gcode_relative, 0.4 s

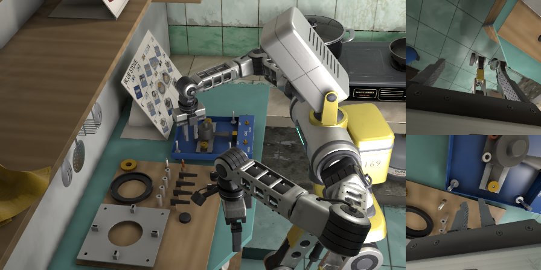R 397 -411 114, 0 0 -100, -96 -26 0, 22. L 340 250 321, 0 0 -100, 0 -100 0, 110. Base. Camera 468 1188 1338, -6 -79 -61, -99 11 -5

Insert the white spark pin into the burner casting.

T1 G91 G1 X74.0 Y34.3 Z0.7 A0.3 B0.2 C5.9 S22.1
